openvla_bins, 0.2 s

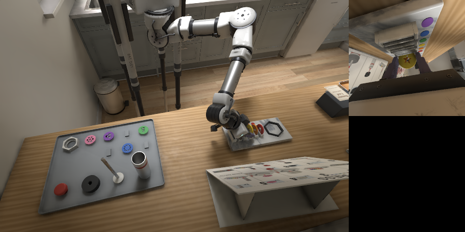R 317 60 710, 74 30 60, -19 -77 61, 45. Base. Camera 1533, -1 -62 -78

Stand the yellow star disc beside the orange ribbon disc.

128 128 128 128 128 128 140 128 128 128
